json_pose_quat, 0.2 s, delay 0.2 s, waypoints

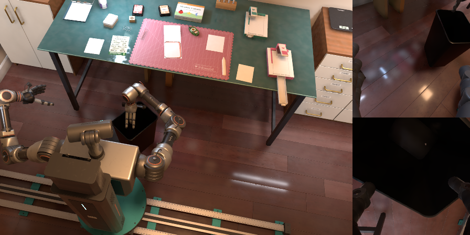R 543 -9 429, 2 1 -100, -99 -10 -2, 99, tips 0 -59 145, 23 102 129, 0 58 147, -23 101 131. L 466 496 599, 54 -65 -53, -72 -69 11, 126, tips 0 76 145, 23 -74 147, 0 -74 147, -23 -74 147. Base. Camera -468 -395 2140, 52 5 -85, 17 -98 5
{"right": {"position": [0.543, -0.009, 0.429], "rotation": [0.011, -0.742, 0.670, -0.005], "gripper": 0.099, "thumb": [0.000, -0.059, 0.145], "index": [0.023, 0.102, 0.129], "middle": [0.000, 0.058, 0.147], "ring": [-0.023, 0.101, 0.131]}, "left": {"position": [0.466, 0.496, 0.599], "rotation": [0.234, 0.815, -0.319, 0.424], "gripper": 0.126, "thumb": [0.000, 0.076, 0.145], "index": [0.023, -0.074, 0.147], "middle": [0.000, -0.074, 0.147], "ring": [-0.023, -0.074, 0.147]}, "base": [0.000, 0.000, 0.000]}

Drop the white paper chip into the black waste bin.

{"right": {"position": [0.525, -0.023, 0.499], "rotation": [0.118, -0.736, 0.665, -0.044], "thumb": [0.000, -0.058, 0.145], "ring": [-0.023, 0.103, 0.128]}, "left": {"position": [0.466, 0.496, 0.600]}, "base": [0.000, 0.001, 0.000]}
